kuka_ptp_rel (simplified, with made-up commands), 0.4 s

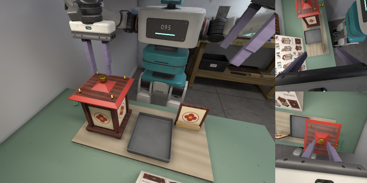R joints 113 31 -92 82 -71 102 47, 494 -159 315, 0 0 -100, 11 -99 0, 50. L joints 132 60 -95 99 -51 103 -36, 386 246 409, 2 -31 -95, -100 -8 0, 128. Torso joints 370. Base. Camera 840 122 552, -73 -28 -62, -37 93 1

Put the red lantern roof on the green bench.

R: PTP_REL {A1 -1.24, A2 1.04, A3 -2.31, A4 2.66, A5 -0.69, A6 -3.43, A7 0.65}
R: GRIP(41.9)
L: PTP_REL {A1 -0.03, A2 0.10, A3 -0.01, A4 0.14, A5 -0.03, A6 -0.06, A7 0.00}
